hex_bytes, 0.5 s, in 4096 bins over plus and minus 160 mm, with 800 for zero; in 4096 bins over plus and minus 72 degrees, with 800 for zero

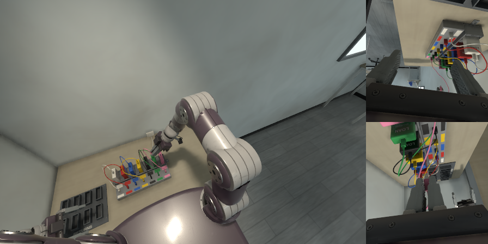R -158 663 362, -59 77 -24, 39 1 -92, 11. L -433 720 68, 55 73 40, -47 -13 87, 94. Base. Camera 911, 0 75 66, 100 0 0

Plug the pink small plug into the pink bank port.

BB06139797E079B7FFFFF7FF802801800800800000800800800
